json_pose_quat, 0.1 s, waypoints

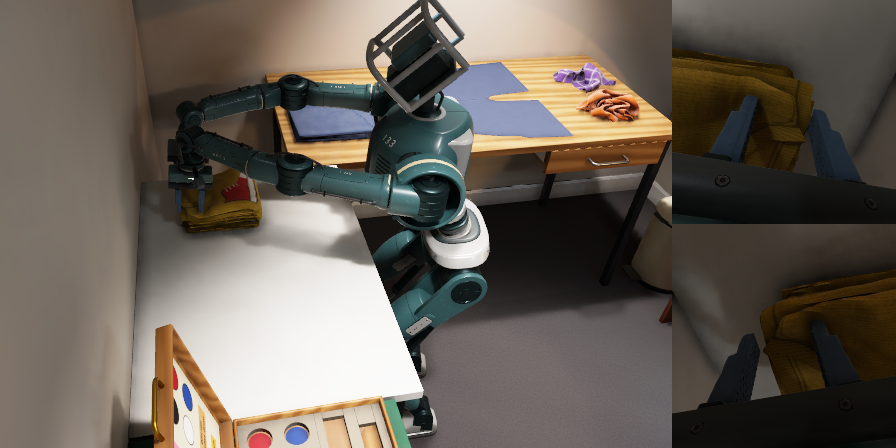R 661 -120 79, 14 3 -99, -98 -15 -15, 46. L 635 8 80, 12 4 -99, 98 14 13, 46. Base. Camera 335 1350 1100, -6 -78 -63, -100 4 4
{"right": {"position": [0.661, -0.120, 0.079], "rotation": [0.058, -0.757, 0.649, -0.046], "gripper": 0.046}, "left": {"position": [0.635, 0.008, 0.080], "rotation": [0.034, 0.652, 0.755, 0.054], "gripper": 0.046}, "base": [0.000, 0.000, 0.000]}

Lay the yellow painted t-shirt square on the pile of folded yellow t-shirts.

{"right": {"position": [0.665, -0.120, 0.079], "rotation": [0.063, -0.757, 0.649, -0.051], "gripper": 0.047}, "left": {"position": [0.641, 0.008, 0.079], "rotation": [0.038, 0.652, 0.755, 0.060]}}
